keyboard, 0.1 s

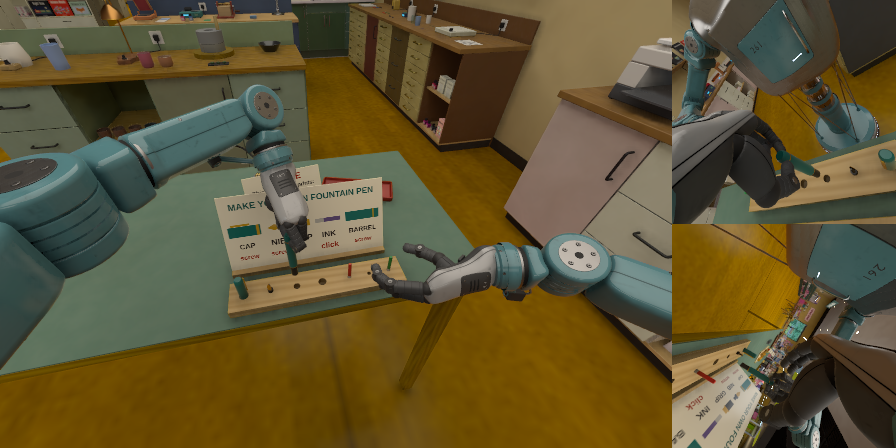R 99 353 290, -66 27 70, -73 -1 -68, 64, tips 15 10 124, 21 89 125, 4 89 126. L -81 368 343, 0 100 1, -55 -1 83, 4, tips 17 -33 107, 18 -59 107, 6 -45 62. Base. Head -6 43. Camera 520, 0 68 73, 100 0 0

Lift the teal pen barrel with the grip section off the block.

R> a23 r2 w1 i2 q1 j2 x23 thumb 0 2 0 index 0 -3 0 middle 0 -4 0 L> r17 x4
